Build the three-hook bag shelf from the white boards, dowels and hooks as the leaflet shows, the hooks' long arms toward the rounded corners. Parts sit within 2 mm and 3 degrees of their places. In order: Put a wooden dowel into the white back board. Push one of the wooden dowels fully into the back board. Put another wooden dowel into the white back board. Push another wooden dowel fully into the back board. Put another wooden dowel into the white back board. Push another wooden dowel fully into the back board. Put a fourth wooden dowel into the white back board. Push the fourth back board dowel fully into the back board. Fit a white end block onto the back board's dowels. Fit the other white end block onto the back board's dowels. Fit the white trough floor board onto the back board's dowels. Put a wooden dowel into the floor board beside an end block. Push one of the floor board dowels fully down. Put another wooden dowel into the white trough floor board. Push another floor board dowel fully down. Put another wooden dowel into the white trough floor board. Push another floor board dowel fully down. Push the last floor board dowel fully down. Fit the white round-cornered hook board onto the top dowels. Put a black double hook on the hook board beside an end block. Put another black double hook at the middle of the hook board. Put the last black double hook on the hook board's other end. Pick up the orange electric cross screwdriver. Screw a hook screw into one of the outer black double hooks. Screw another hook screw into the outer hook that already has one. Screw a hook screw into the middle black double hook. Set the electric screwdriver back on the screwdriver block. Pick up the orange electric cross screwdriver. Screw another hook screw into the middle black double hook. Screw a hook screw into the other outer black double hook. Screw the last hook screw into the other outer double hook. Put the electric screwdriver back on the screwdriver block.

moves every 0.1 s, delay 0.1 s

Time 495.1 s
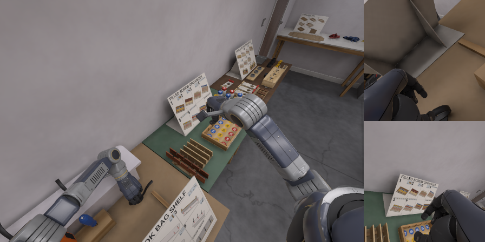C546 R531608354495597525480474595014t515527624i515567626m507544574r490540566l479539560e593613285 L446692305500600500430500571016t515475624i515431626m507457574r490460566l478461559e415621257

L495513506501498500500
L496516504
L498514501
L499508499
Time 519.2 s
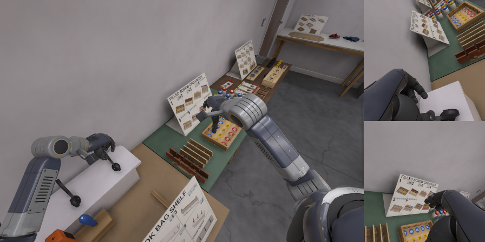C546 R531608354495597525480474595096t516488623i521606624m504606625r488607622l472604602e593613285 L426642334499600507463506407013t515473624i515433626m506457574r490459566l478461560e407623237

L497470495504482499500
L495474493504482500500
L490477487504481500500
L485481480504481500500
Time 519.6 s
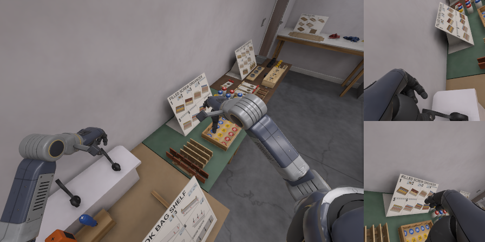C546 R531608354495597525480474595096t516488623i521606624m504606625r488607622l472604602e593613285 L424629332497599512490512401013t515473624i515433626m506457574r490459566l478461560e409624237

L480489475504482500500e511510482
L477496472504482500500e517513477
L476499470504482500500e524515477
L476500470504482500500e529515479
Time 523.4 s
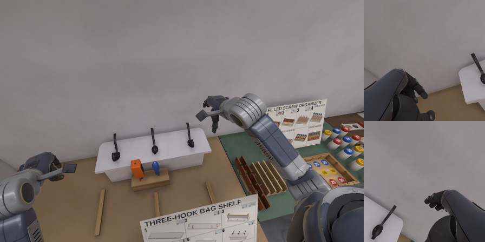C546 R531608354495597525480474595096t516488623i521606624m504606625r488607622l472604602e593613285 L400625305486597522551526418013t515473624i515433626m506457574r490459566l478461560e437637220

hold
hold
R487499495502496498500t499504501i500497501m500498500r500498500l500499501
R473500491503492496500t499515501i500485501m500490500r500490500l500493504
R460500487504488494500t500516501i500484501m500488500r500488500l500491505
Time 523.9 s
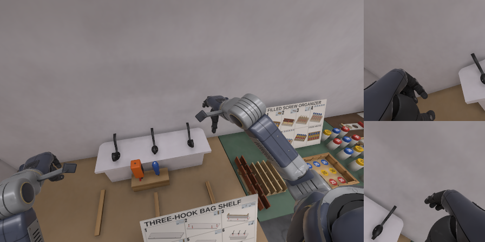C546 R529608354495596526478474594096t515489623i521606624m504606625r488607622l472604602e593613286 L400625305486597522551526418013t515473624i515433626m506457574r490459566l478461560e437637220

R452499484505486493500t500513500i500487500m500488500r500488500l500492504e485492522
R448499483506485493500t500505500m500489500r500489500l500490504e483489524
R449500484506485493500t500503500i500497500m500495500r500495500l500496502e479489524
R449500484505486494500t500502500i500499500m499500500r500495500l500496501e474490524
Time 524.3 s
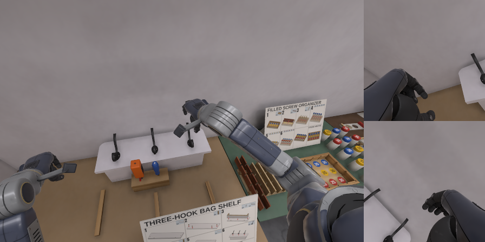C546 R509608348499595532457470585070t515505624i521589625m504591625r488592622l472594607e586609295 L400625305486597522551526418013t515473624i515433626m506457574r490459566l478461560e438637220

R449500483505486494500t500507500i500497500m500501500l501498501e471489524
R452500484505486494500t500501500i500499500m500498500l500499500e471488522
R456499485505486494500e473488519
R455499485506485493500m500497500l500501500e471487517
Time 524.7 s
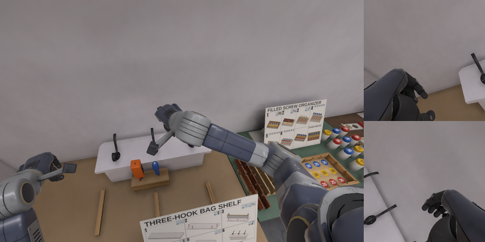C546 R488608341501592539437470572063t515510624i521586625m504589625r488587622l473589609e574604305 L400625305486597522551526418013t515473624i515433626m506457574r490459566l478461560e438637220

R453501484506484493500e468486515
R453504484506484493500l500499500e469487512
R456508485506484493500e471489509
R462515487506483493500e479494505
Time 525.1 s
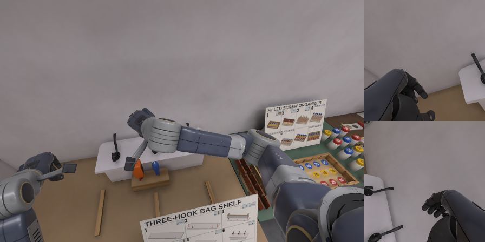C546 R467609335501588547419473552064t515507624i521586625m504587625r488587622l472589609e560598312 L400625305486597522551526418013t515473624i515433626m506457574r490459566l478461560e438637220

R470524489506483493500e488500501
R480534492506484493500e498505497
R489542495506484493500e506508495
R496548497506483493500e512511494
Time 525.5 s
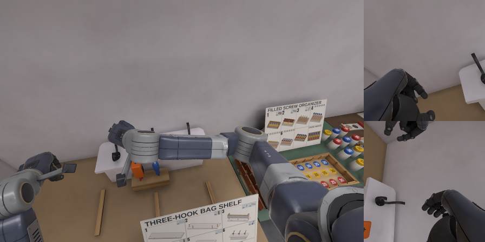C546 R453619331498583555406479528064t515507624i521586625m504587625r488587622l472589609e554597313 L400625305486597522551526418013t515473624i515433626m506457574r490459566l478461560e438637220

R501553498506484493500e515512493
R503556498505484493500e513510493
R503555498505484493500e509507495
R502551499505485493500e505505497
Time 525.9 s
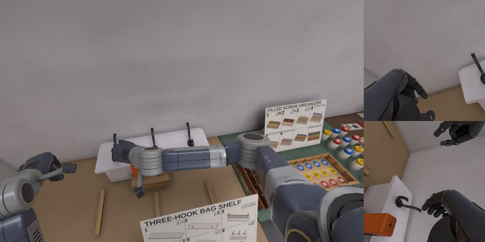C546 R451641330493578562401489502064t515507624i521586625m504587625r488587622l472589609e558602310 L400625305486597522551526418013t515473624i515433626m506457574r490459566l478461560e438637220

R502546499505487494500e501504498
R502534498503490496500
R501521498502493497500
R501509499
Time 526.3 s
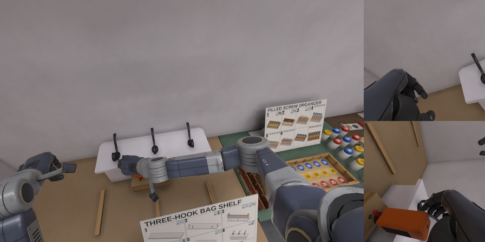C546 R451661330487575565402499482064t515507624i521586625m504587625r488587622l472589609e559603309 L400625305486597522551526418013t515473624i515433626m506457574r490459566l478461560e438637220

hold
hold
hold
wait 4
R502508499501500500500
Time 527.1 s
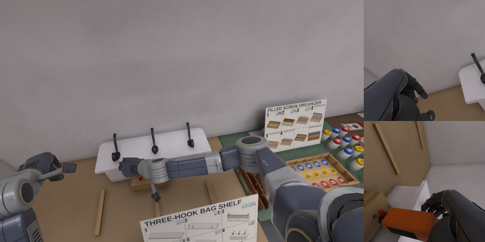C546 R451663330487574565402500480064t515507624i521586625m504587625r488587622l472589609e558603309 L400625305486597522551526418013t515473624i515433626m506457574r490459566l478461560e438637220

R503517499502500500500
R502519499
R501517499
R501517499
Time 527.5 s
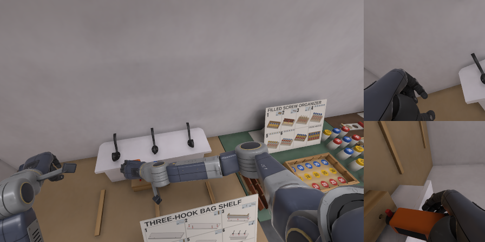C546 R452669330487573567402501480064t515507624i521586625m504587625r488587622l472589609e558607306 L400625305486597522551526418013t515473624i515433626m506457574r490459566l478461560e438637220

R501516499
R501512499
R501508499
R501504499
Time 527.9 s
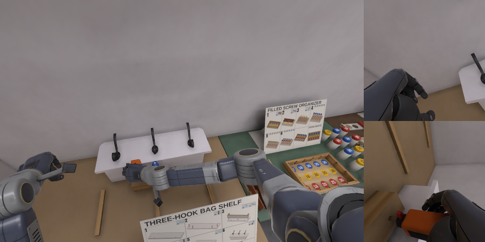C546 R452676331487573567402501480064t515507624i521586625m504587625r488587622l472589609e558612303 L400625305486597522551526418013t515473624i515433626m506457574r490459566l478461560e438637220

Rl500501500
Rl501500500
Rt500504500i500495500m500496500r499496500l500494500
Rt500505500i500494500m500495500r499495500
Rt500505500i500494500m500495500r500495500l500494500
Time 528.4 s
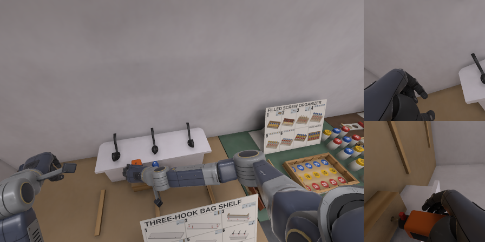C546 R452677331487573567402501480063t515508624i521586625m504586625r488586622l473588609e557612303 L400625305486597522551526418013t515473624i515433626m506457574r490459566l478461560e438637220

Rt500505500i500495500m500495500r500495500l500494500
Rt500504500i500495500m500495500r500495500l500494500
Rt500504500i500495500m500495500r500495500l500494500
Rt500504500i500495500m500495500r500495500l500494500
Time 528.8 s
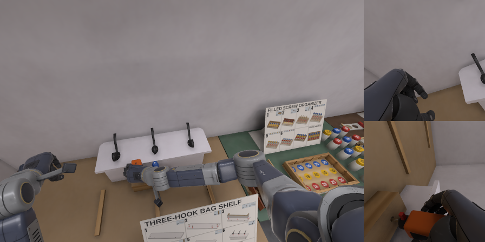C546 R452677331487573567402501480050t515514624i521578625m504579625r487580622l472579609e557612303 L400625305486597522551526418013t515473624i515433626m506457574r490459566l478461560e438637220

Rt500504500i500495500m500495500r500495500l500494500
Rt500504500i500496500m500495500r500495500l500494500
Rt500504500i500496500m500495500r500495500l500495500
Rt500499500i500501500m500495500r500495500l500495500
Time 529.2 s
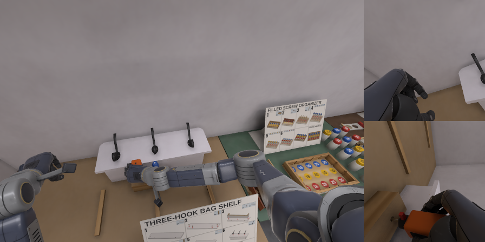C546 R452677331487573567402501480040t515518624i521573625m504573625r487573622l472572609e557612303 L400625305486597522551526418013t515473624i515433626m506457574r490459566l478461560e438637220

Rt500508499i500497499m500498499r500495500l500499500
Rt502523495i500489498m500495498r500497499
Rt503538488i499482495m500492497r500495499
Rt503540486i499481495m500490497r501494498
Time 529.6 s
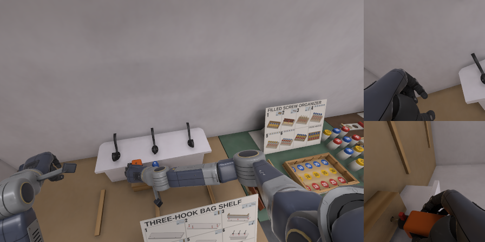C546 R452677331487573567402501480038t515518624i521571625m504571625r487570622l472568609e557612303 L400625305486597522551526418013t515473624i515433626m506457574r490459566l478461560e438637220

Rt503540485i499479494m500488496r501494499l500499500
Rt503539486l501498500
hold
hold
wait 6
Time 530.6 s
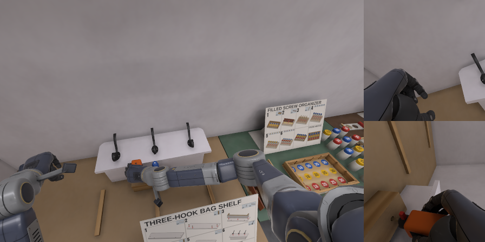C546 R452677331487573567402501480036t516520624i521571625m504571625r487570622l472568609e557612303 L400625305486597522551526418013t515473624i515433626m506457574r490459566l478461560e437637220

Rr501494498l499499500
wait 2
R501491499 L513499503500504500500
R501482499 L526499508500508500500
R500475499t501539485l501499500 L536499513500511500500
R501473498 L543499515500513500500
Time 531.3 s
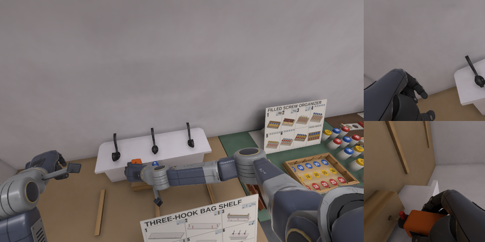C546 R452674330487574566402501480036t516520624i521571625m504571625r488570622l472567609e558610304 L405625307487597522546526415013t515473624i515433626m506457574r490459566l478461560e438637220

R501473499e502484511 L545499515500515500500
R500475499e501484511 L543500514500515500500
R500476499e501485509 L535500512500512499500
R500475499e501486509 L525500509501509499500e488497505
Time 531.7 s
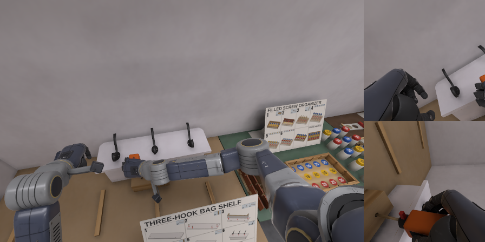C546 R452663330487574567402501480036t516520624i521571625m504571625r488570622l472567609e559604309 L423625314492597524528525407013t515473624i515433626m506457574r490459566l478461560e436636222

R501472500e501484509 L513500504e493499502
R501471499e501483510 Le497500501
R501473499e500483508 L502499498500500500500
R501479498e500487506
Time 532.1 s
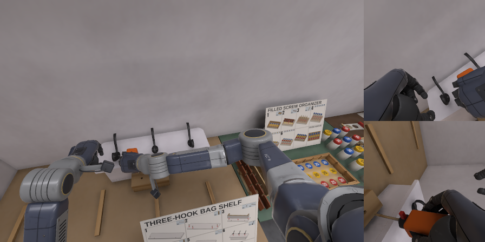C546 R452652330487573567402501480036t516521624i521571625m504571625r488569622l472566609e560597312 L430625317495597525520526406013t515473624i515433626m506457574r490459566l478461560e433636223

R501488498e499492504
hold
hold
hold
